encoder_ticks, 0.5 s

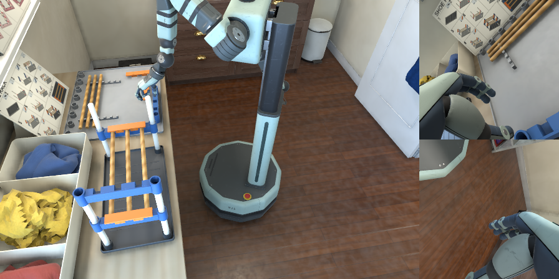R joints -10 3 3 29 36 63 6, -96 -348 557, -15 -52 -84, 96 12 -25, 81, tips 13 -10 103, 18 89 104, 3 90 105, -11 90 102. L joints 130 -10 6 132 28 27 55, 422 243 961, 1 1 -100, -82 -58 -1, 47, tips 12 -9 104, 20 -68 105, 5 -69 105, -8 -34 55. Torso joints 824. Base. Camera -125 1214 1854, 18 -65 -74, -97 -26 0
1938,2085,2086,2373,2453,2765,2116,81,13,-10,103,18,89,104,3,90,105,-11,90,102,3531,1935,2119,3553,2370,2356,2671,47,12,-9,104,20,-68,105,5,-69,105,-8,-34,55,824,0,0,2048

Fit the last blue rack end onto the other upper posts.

1934,2085,2086,2365,2449,2761,2111,81,13,-10,103,18,89,104,3,90,105,-11,90,102,3376,1935,2276,3446,2532,2411,2647,46,13,-9,104,20,-69,105,5,-69,105,-8,-33,56,825,0,0,2048
